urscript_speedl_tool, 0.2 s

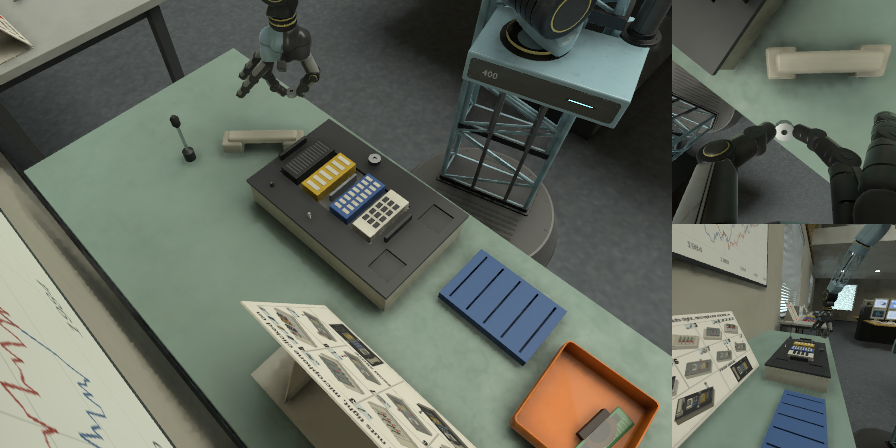R -132 793 919, -1 100 0, -100 -1 8, 20, tips 0 -22 175, 30 118 163, 0 21 178, -30 123 159. Base. Camera 899, -2 84 55, 100 3 0

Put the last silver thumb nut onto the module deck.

speedl(in_tool([0.165, -0.023, -0.082, 0.02, 0.01, -1.86]), a=5)
rq_move(246)
set_thumb([0.000, 0.000, 0.000])
set_index([0.000, 0.000, 0.000])
set_middle([0.000, 0.000, 0.000])
set_ring([0.000, 0.000, 0.000])
set_base([0.000, 0.000, 0.00])
